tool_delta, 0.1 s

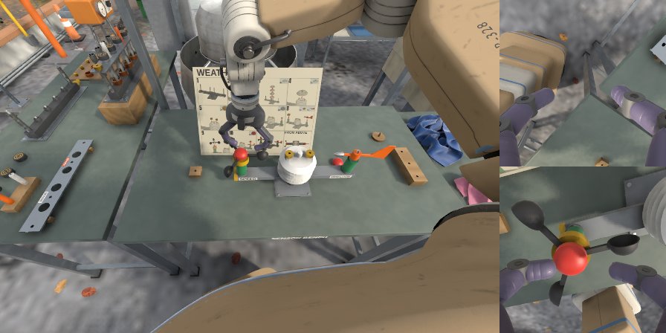R -9 419 371, 0 100 0, 97 0 -26, 47, tips 0 -32 130, 0 31 130. L -490 346 59, 0 100 0, -67 0 74, 56, tips 0 37 146, 0 -36 146. Base. Camera 599, 0 81 59, 100 0 0

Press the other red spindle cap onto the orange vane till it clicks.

R529552491500500508501t500500500i500500500 L499500500500500500501t500501500i500500500 B500500500
